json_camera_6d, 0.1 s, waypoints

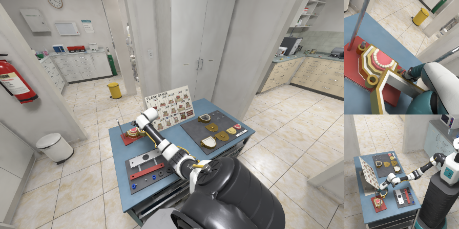R -196 110 842, 0 79 61, -58 -50 64, 85, tips 14 -3 125, 24 98 126, 6 97 126, -10 43 56, -22 42 51. Base. Head -51 38. Camera 1558, 0 -79 -62
{"arm": {"position": [-0.196, 0.110, 0.842], "rotation": [-0.815, 0.356, -0.457, -0.580, -0.500, 0.643], "gripper": 0.085, "thumb": [0.014, -0.003, 0.125], "index": [0.024, 0.098, 0.126], "middle": [0.006, 0.097, 0.126], "ring": [-0.010, 0.043, 0.056], "little": [-0.022, 0.042, 0.051]}, "base": [0.000, 0.000, 0.000], "head": [-0.883, 0.663]}

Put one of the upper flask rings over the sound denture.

{"arm": {"position": [-0.264, 0.108, 0.846], "rotation": [-0.817, 0.353, -0.456, -0.577, -0.505, 0.642], "gripper": 0.071, "thumb": [0.016, 0.028, 0.126], "index": [0.023, 0.086, 0.128], "middle": [0.006, 0.078, 0.124], "ring": [-0.010, 0.044, 0.055], "little": [-0.021, 0.042, 0.051]}, "base": [0.000, 0.001, 0.001], "head": [-0.878, 0.662]}
